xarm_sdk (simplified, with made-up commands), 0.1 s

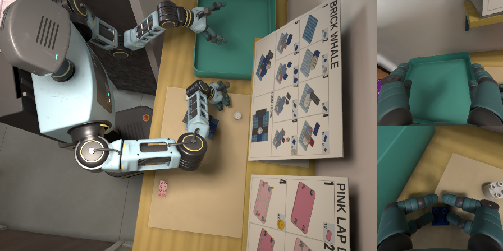R 565 -46 20, 62 2 -79, 3 -100 0, 5, tips 19 -10 109, 19 11 109, -19 19 109, -19 -19 109. L 577 155 276, 88 -7 -47, -22 -93 -28, 112, tips 19 66 131, 19 -66 131, -19 -66 131, -19 66 131. Base. Camera 308 -390 1147, 5 22 -97, 96 -27 -1
right.set_servo_cartesian([565.2, -45.7, 19.9, 179.9, -38.1, 2.0])
right.set_gripper_position(39)
right.move_thumb(18.6, -10.2, 109.3)
right.move_index(18.6, 11.1, 109.2)
right.move_middle(-18.6, 19.0, 108.8)
right.move_ring(-18.6, -18.8, 108.9)
left.set_servo_cartesian([577.1, 155.1, 276.3, -149.1, -56.8, -39.8])
left.set_gripper_position(850)
left.move_thumb(18.6, 66.1, 131.0)
left.move_index(18.6, -66.1, 131.0)
left.move_middle(-18.6, -66.1, 131.0)
left.move_ring(-18.6, 66.1, 131.0)
base.move(0.0, 0.0, 0.0)

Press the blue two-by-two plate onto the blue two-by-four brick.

right.set_servo_cartesian([565.0, -46.3, 21.2, 179.9, -38.2, 2.0])
right.set_gripper_position(0)
right.move_thumb(18.6, -5.2, 109.3)
right.move_index(18.6, 6.0, 109.2)
right.move_middle(-18.6, 19.3, 109.2)
right.move_ring(-18.6, -18.6, 108.6)
left.set_servo_cartesian([577.0, 154.9, 276.6, -148.9, -56.8, -40.0])
base.move(0.0, -0.1, 0.0)
